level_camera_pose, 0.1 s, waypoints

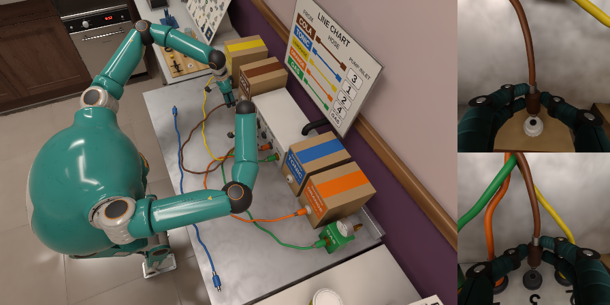R 89 941 683, 13 97 20, -46 -12 88, 13, tips 0 -15 144, 12 15 145, -12 17 146. L 5 939 893, 21 98 2, -29 4 96, 13, tips 0 15 144, 12 -14 146, -12 -16 146. Base. Camera 995, 0 83 55, 100 0 0
R522735421513597520454488588013t500500500i500500500m500500500 L501735473521598502471504596013t500500500i500500500m500500500 B500500500

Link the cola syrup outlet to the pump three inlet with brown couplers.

R526734422514597520454488588000t500519491i500487495m500478490 L505734474519598500472505596001t500480491i500518492m500521491 B501500500
